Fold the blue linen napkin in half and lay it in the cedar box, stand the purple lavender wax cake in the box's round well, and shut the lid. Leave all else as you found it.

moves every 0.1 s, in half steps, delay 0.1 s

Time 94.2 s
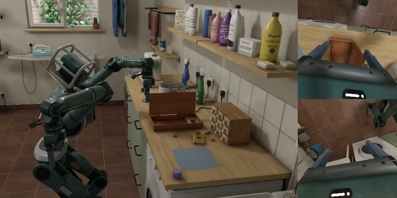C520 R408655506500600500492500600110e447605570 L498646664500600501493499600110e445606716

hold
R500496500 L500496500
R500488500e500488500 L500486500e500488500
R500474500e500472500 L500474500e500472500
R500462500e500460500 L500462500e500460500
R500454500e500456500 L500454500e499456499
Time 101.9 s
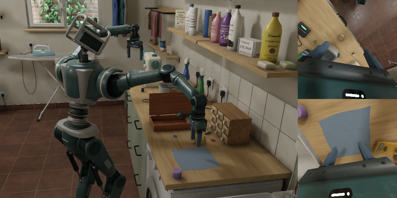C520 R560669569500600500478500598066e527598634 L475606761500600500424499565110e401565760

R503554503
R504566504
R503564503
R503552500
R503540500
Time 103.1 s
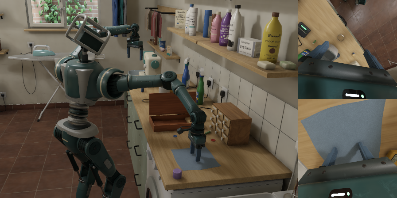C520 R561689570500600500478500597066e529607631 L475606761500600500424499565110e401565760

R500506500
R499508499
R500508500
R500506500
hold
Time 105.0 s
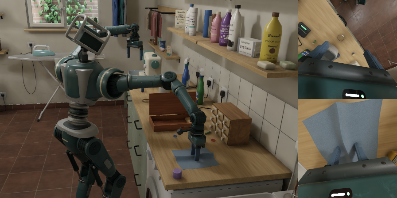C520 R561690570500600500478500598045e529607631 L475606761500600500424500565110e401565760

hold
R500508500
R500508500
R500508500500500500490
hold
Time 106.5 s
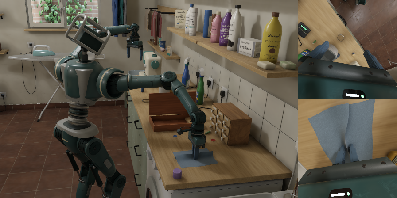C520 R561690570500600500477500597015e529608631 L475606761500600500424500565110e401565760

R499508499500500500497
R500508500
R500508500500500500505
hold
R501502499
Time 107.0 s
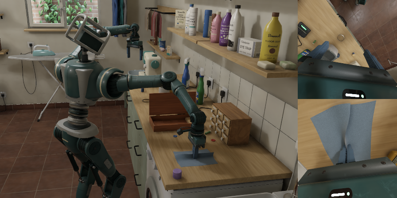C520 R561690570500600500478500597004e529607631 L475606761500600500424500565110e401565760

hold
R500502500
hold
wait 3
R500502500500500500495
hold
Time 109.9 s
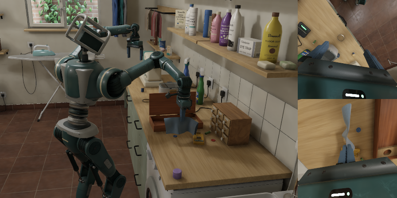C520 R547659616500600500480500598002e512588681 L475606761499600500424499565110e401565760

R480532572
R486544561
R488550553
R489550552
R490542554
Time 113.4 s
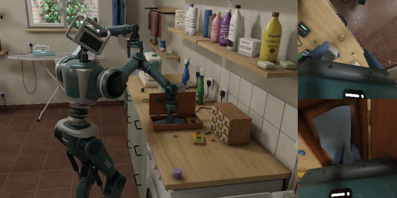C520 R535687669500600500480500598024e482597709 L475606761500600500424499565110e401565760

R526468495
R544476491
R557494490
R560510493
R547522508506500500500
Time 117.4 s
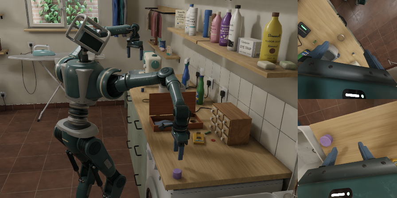C520 R537674542499600501480499598065e522602611 L475606761500600500424500565110e401565760

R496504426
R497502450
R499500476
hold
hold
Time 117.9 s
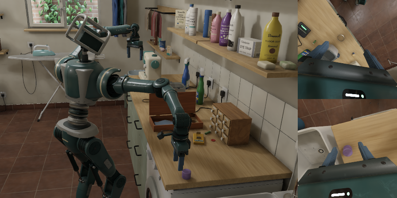C520 R535674528499600501480499598065e518608599 L475606761500600500424500565110e401565760

hold
R517502500
R537504501499500499500
R557510501
R566516500500500497500
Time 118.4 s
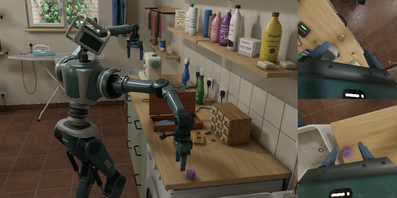C520 R539675528500600500480500598065e517608599 L475606761500600500424499565110e401565760

R555528500
R533538499
R516540499
R506534500
R500520500
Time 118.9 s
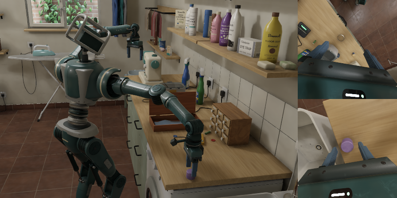C520 R551683528500600500480500598065e513615592 L475606761500600500424499565110e401565760

hold
hold
hold
R500500500500500500465
hold
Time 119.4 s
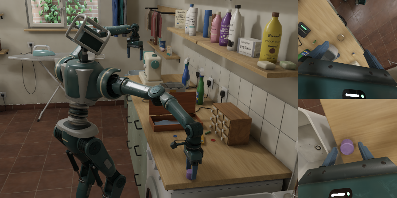C520 R551685528501600500480500598062e512615591 L475606761500600500424499565110e401565760

hold
hold
hold
hold
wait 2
R501482504
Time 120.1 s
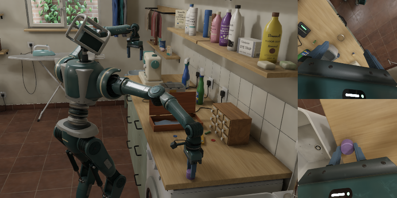C520 R551685528501600500480500598039e512615591 L475606761500600500424499565110e401565760

R503462509
R504438518
R504428533499500501500
R509442561
R514468587
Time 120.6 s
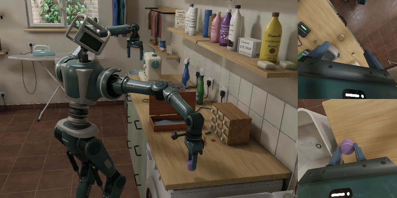C520 R552674532501600500480501598039e517609599 L475606761500600500424499565110e401565760

R516488601
R515498605
R515500605
R515500605
R516500604
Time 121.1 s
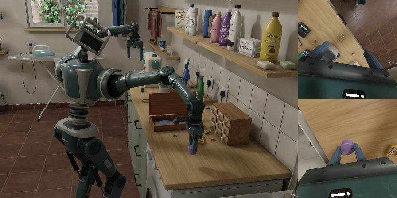C520 R556669558501600499481501598039e526597625 L475606761500600500424499565110e401565760

R518500602501500501500
R518498602
R518498602
R516500604e486486578
R516500604e482488573
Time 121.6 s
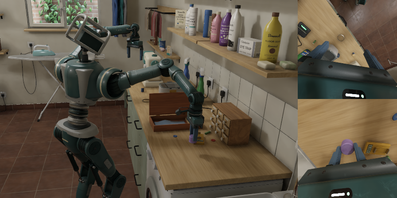C520 R560669586501600499480501598039e525592649 L475606761500600500424499565110e401565760

R518498602e479492573
R518498602e477498572
R518498602e476500567
R518500602e472500563
R518500602
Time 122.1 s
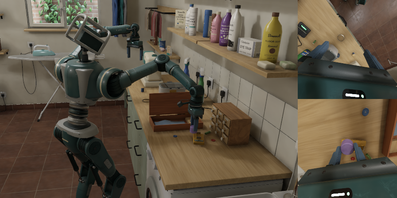C520 R565669616500600499481501598039e518591672 L475606761499600500424499565110e401565760

R516500601
R518498602
R519498604
R518500602
R518500602
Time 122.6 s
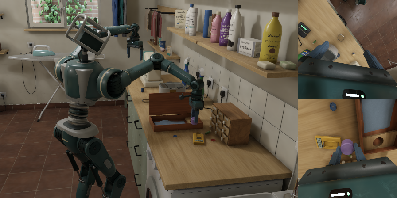C520 R570669644500600499481501598039e510594686 L475606761500600500424499565110e401565760

R518500599
R515502591
R508516572
R503530550
R501536530e498514507
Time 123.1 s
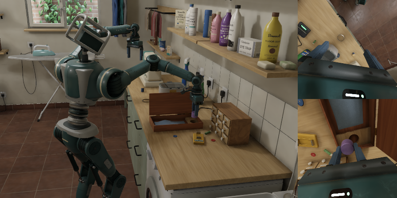C520 R573670666500600499480501598039e506598693 L475606761500600500424499565110e401565760

R500532517
R498520507
hold
hold
hold
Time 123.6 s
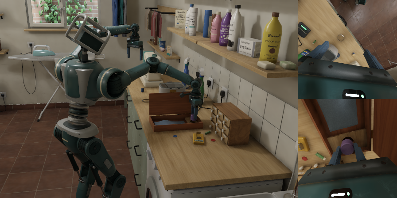C520 R573677671500600500480500598039e505601694 L475606761500600500424499565110e401565760

R500500500
R500504503
R500508503
R500510503
R500510500
R500510500
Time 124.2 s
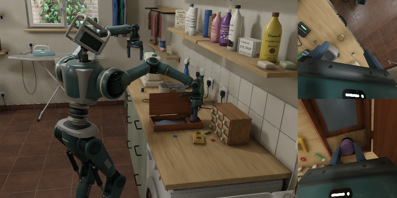C520 R573679671500600500480500598039e505601694 L475606761500600500424499565110e401565760

R500512500
R500512500
R500512500
R500510500
R500510500
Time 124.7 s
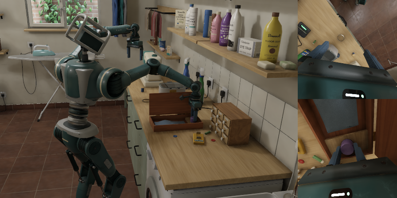C520 R573682671500600500480500598039e506603694 L475606761500600500424499565110e401565760

R500512500
R499512499
R499512499
R500508500
R500500500
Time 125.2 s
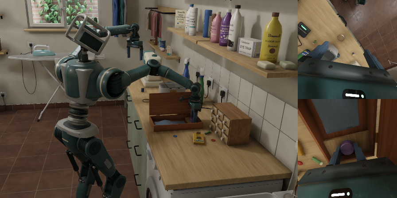C520 R573684671500600500480500598039e506605694 L475606761500600500424500565110e401565760

hold
hold
hold
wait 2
R500500500500500500514
hold
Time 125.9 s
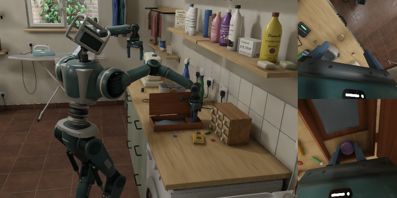C520 R573684671500600500480500598039e506605694 L475606761500600500424499565110e401565760

hold
hold
R500492500
R500476500
R500470500
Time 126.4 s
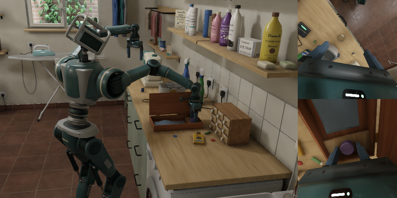C520 R573683671500600500480500598053e506603695 L475606761500600500424499565110e401565760

R500482500e496510507
Re494526511
R500490500500500500476e496524510
R497458500e490490507
R489432500
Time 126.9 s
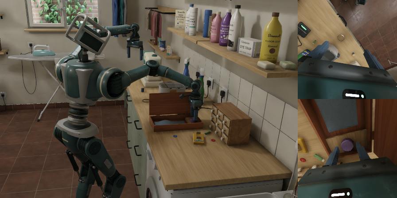C520 R573679671500600500480500598052e505606696 L475607761500600500424499565110e401565760

R477416500503500500500
R463412499506500503500
R458410499506500503500
R455408499507498502500
R453408498507498502500
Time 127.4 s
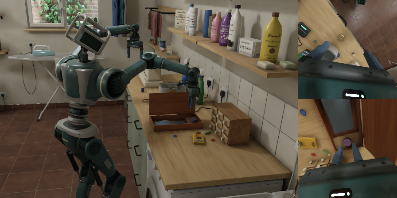C520 R566657671500600503481497598029e498594699 L475606761499600500424499565110e401565760

R452412505506500503500
R446418516506500503500
R441432534e439462514
R439458555501500501500
R445482561e438510534
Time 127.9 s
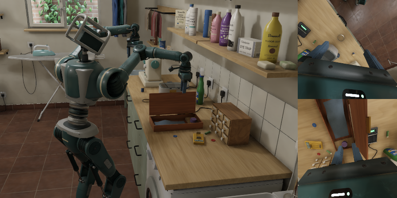C520 R550633676499600508480492598029e481581703 L475606761499600500424499565110e401565760

R465496545e463522528
R484502524e483520517
R491508503501506504500e490476490
R492512497500508506500e484408449
R488502514499500501500e472368416
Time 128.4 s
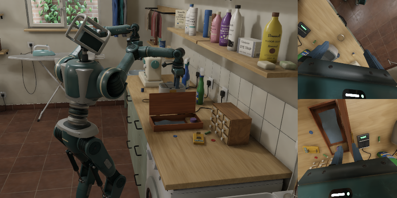C520 R543633683497600508483491598029e474575702 L475607761499600500424499564110e401565760

R485494531502492496500e469400430
R487494529e477458470
R490504518e486494497
R493518513e494500500
R493534510e500502503
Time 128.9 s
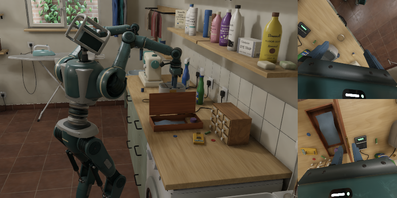C520 R540633688498600509481491598029e469563693 L475607761500600500424499564110e401565760

R496538504e506506506
R499536501e507508507
R500522500
hold
hold
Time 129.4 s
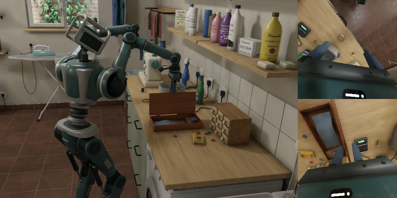C520 R540641690498600509480491598029e470564694 L475606761500600500424499565110e401565760

R502500484503500500500
R505502468508500503500
R509504452514500503500
R513506441518500502500
R513514432521500505500e554472435
